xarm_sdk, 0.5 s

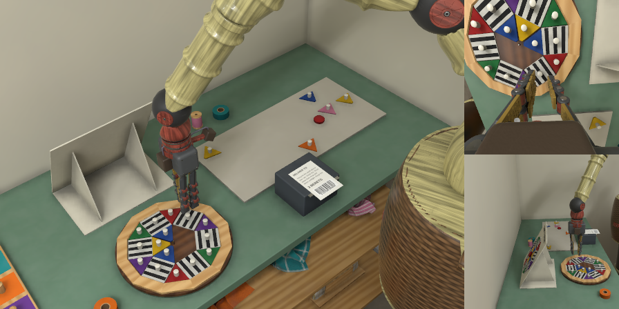R 623 214 83, 0 1 -100, 94 -34 0, 24. Camera -24 866 1066, 44 -58 -68, -82 -57 -5
arm.set_servo_cartesian([622.9, 213.6, 82.6, -179.7, -0.6, 70.3])
arm.set_gripper_position(151)

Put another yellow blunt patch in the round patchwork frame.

arm.set_servo_cartesian([684.4, 63.7, 77.3, -180.0, -0.2, 69.8])
